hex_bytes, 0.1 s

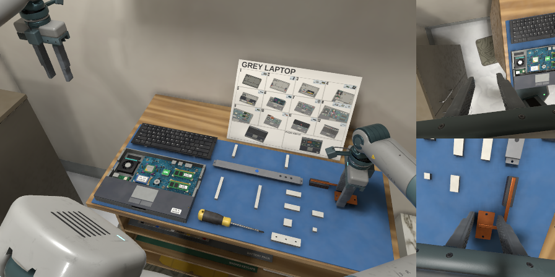R 420 844 566, 0 100 0, 27 0 96, 50. L -449 542 796, 0 100 0, 96 0 -27, 50. Base. Camera 1696, 0 72 70, 100 0 0

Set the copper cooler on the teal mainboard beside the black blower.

7FC801805800800800C818008008008008008009CD800800800
